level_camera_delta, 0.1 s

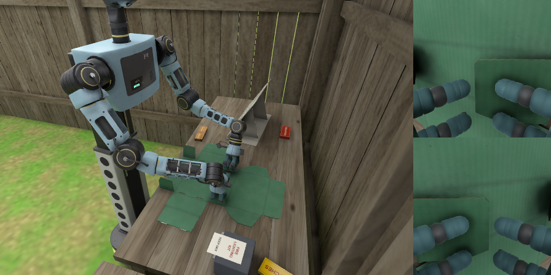R 62 773 741, 18 86 48, 31 -51 80, 21, tips 19 -19 111, 19 18 109, -19 18 109, -19 -18 110. L 107 774 857, -19 86 -47, 31 51 80, 20, tips 19 19 110, 19 -18 109, -19 -18 109, -19 18 110. Base. Camera 808, 0 56 83, 100 1 0

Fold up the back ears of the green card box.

R501522507507501497502t500498500i500500500m500500500r500500499 L497522494492499502499t500500499i500500500m500500500r500503501
